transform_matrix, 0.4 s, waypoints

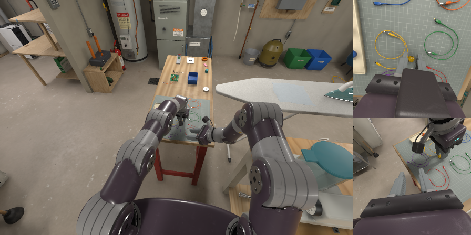R 508 -3 106, 33 76 -56, 92 -40 1, 36. L 682 61 24, 30 -2 -95, -8 -100 0, 25. Camera 22 10 792, 65 8 -75, 13 -99 0
right matrix: 0.217 0.917 0.334 0.508 0.516 -0.398 0.758 -0.003 0.828 0.008 -0.560 0.106; gripper: 0.036
left matrix: 0.951 -0.082 0.297 0.682 -0.079 -0.997 -0.022 0.061 0.298 -0.002 -0.955 0.024; gripper: 0.025

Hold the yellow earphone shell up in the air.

left matrix: 0.951 -0.082 0.299 0.683 -0.078 -0.997 -0.027 0.061 0.300 0.002 -0.954 0.017
